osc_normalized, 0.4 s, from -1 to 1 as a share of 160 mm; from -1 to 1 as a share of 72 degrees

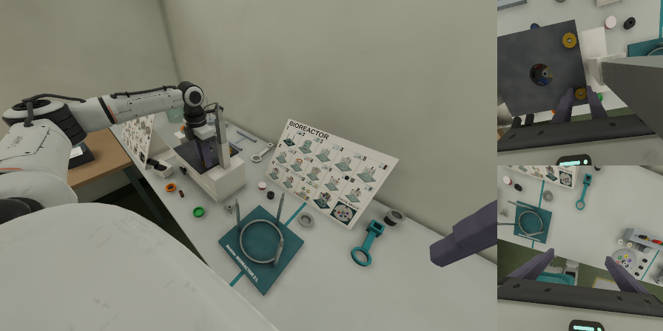R 335 -162 1160, 0 0 -100, 0 -100 0, 128. L 440 479 942, 0 0 -100, -21 -98 0, 32. Base. Head 36 42. Camera 137 49 1369, 60 44 -67, 59 -81 0

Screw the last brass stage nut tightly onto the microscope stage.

[0.000, 0.000, 0.000, 0.000, 0.000, 0.000, -1.00, 0.004, -0.001, -0.001, 0.002, -0.001, 0.158, 0.69, 0.000, 0.000, 0.000, 0.000, 0.000]
